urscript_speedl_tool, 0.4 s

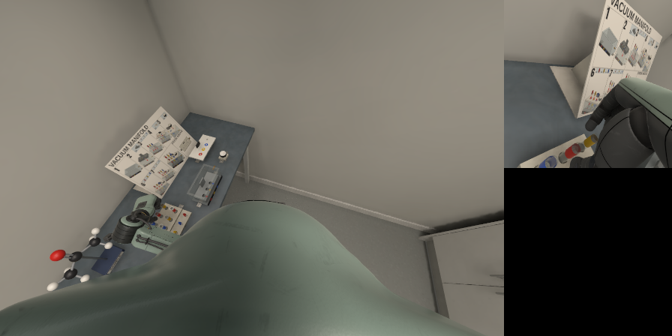R -464 788 236, -3 100 6, -32 -7 95, 27, tips 19 24 148, 19 88 150, 8 52 89, -14 49 79. Base. Camera 1749, 0 86 52, 100 0 0

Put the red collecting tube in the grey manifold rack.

speedl(in_tool([0.001, -0.002, 0.040, 0.00, 0.00, -0.02]), a=5)
rq_move(212)
set_thumb([0.001, 0.008, 0.000])
set_index([0.001, -0.011, 0.000])
set_middle([0.000, 0.000, 0.000])
set_ring([0.000, 0.000, 0.000])
set_base([0.000, 0.000, 0.000])
